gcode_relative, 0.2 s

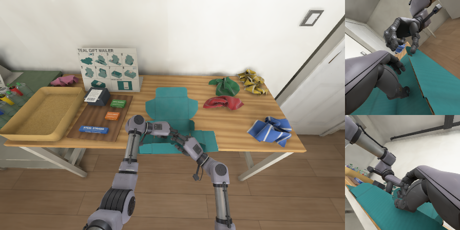R 549 -17 898, 55 69 -47, 38 29 88, 39, tips 16 23 124, 23 77 125, 5 76 125, -11 40 66, -27 38 59. L 613 12 848, 17 -42 -89, 4 91 -42, 44, tips 12 -18 123, 23 -77 125, 5 -76 125, -11 -40 66, -27 -38 60. Base. Head 0 52. Camera 236 0 1529, 62 0 -79, 0 -100 0

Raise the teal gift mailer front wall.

T1 G91 G1 X0.7 Y0.6 Z0.1 A0.0 B0.0 C0.0 S36.2
T1 M100 (thumb) -0.3 -1.0 0.5
T2 G91 G1 X0.0 Y0.0 Z0.0 A0.0 B0.0 C0.0 S55.9
T2 M100 (thumb) 1.0 -0.2 0.1
